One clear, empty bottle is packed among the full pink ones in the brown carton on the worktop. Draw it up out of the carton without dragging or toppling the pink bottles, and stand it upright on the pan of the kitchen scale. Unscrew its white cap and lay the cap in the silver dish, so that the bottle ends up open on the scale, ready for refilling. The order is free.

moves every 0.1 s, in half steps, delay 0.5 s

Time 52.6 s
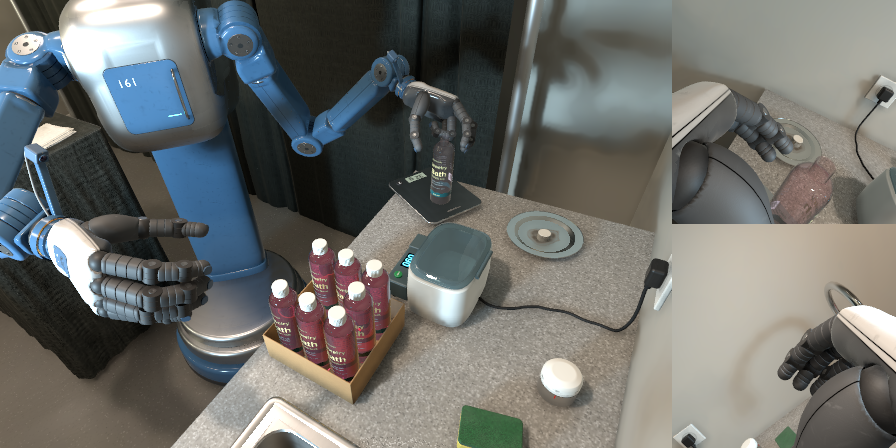C540 R443596359593527525530485406090t521511677i530622678m506622678r482623672l461626655e289629425 L553642495493553415400500508092t521489676i534378678m509374677r486443592l470445584e457685598

L500464525
L498478516
L497490506
hold
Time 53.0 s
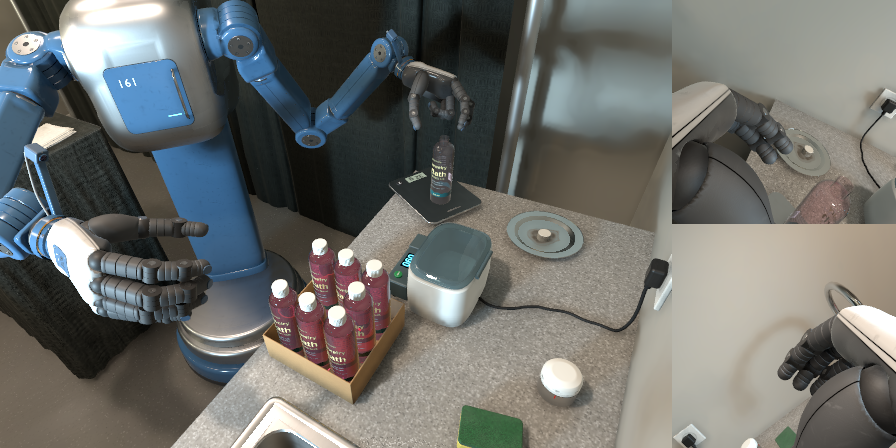C540 R443595359593527525530485406090t521511677i530622678m506622678r482623672l461626655e289629425 L554633508493553415400500508090t521489676i534378678m509377677r486443593l470445585e459681605

hold
hold
hold
hold
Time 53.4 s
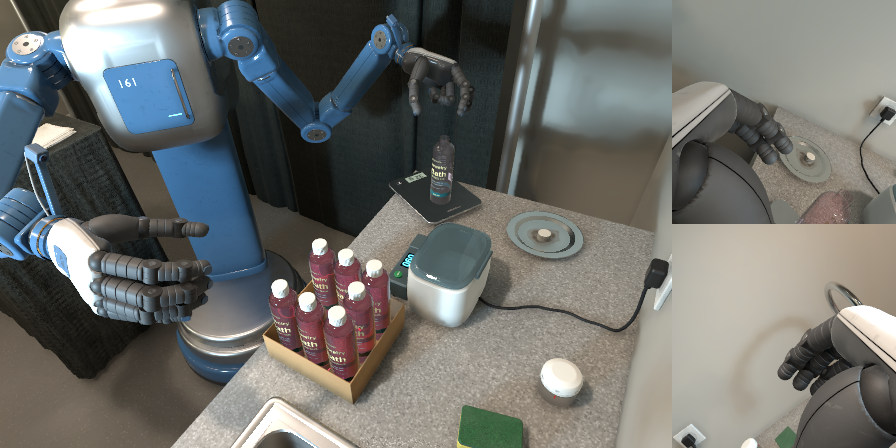C540 R443596359593527525530485406090t521511677i530622678m506622678r482623672l461626655e289629425 L554627513493553415400500509090t521489676i534378678m509377677r486443593l470445585e463678608

hold
hold
hold
hold
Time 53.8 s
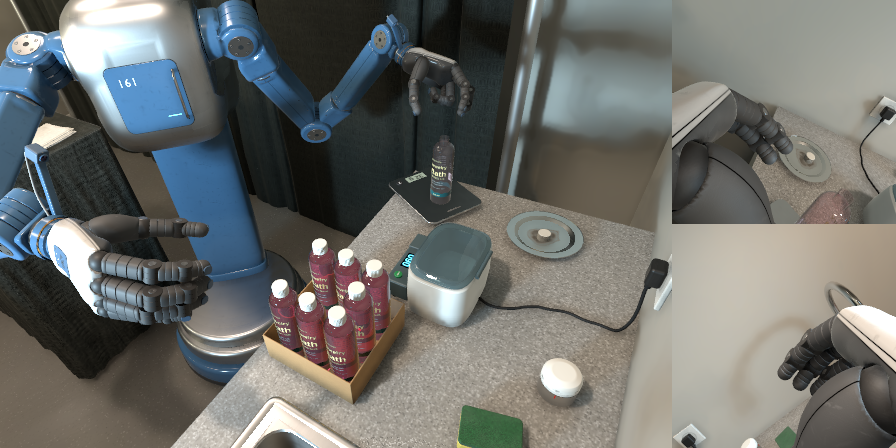C540 R443596359593527525530485406090t521511677i530622678m506622678r482623672l461626655e289629425 L554627513493553415400500509090t521489676i534378678m509377677r486443593l470445585e463678608

hold
hold
hold
